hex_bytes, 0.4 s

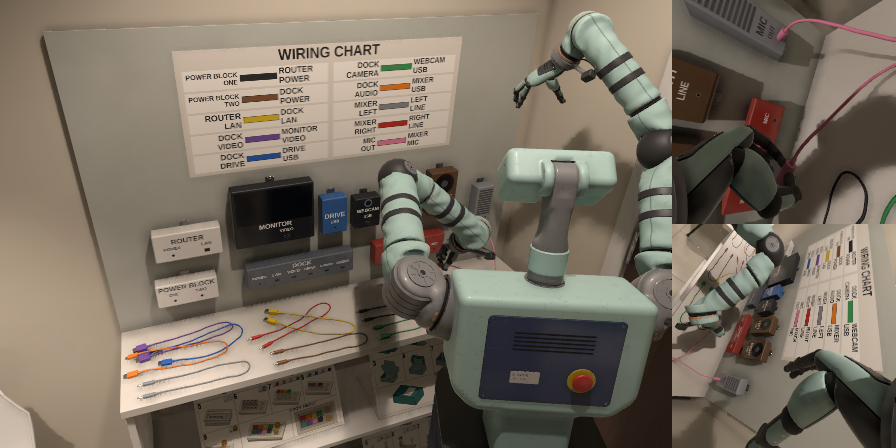R 501 315 1203, 33 85 42, -92 18 34, 81, tips 13 -10 103, 18 89 104, 3 90 105. L 312 807 1213, -35 94 -2, 6 0 -100, 3, tips 15 -27 91, 15 -49 92, 6 -37 54. Base. Camera 921, 0 48 88, 100 -1 0

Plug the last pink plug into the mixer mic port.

8008008008008008000008008008008008008008008008008F67805E4901802A68FFF7FD7ED7F08098187E97FC7F37F3800800800
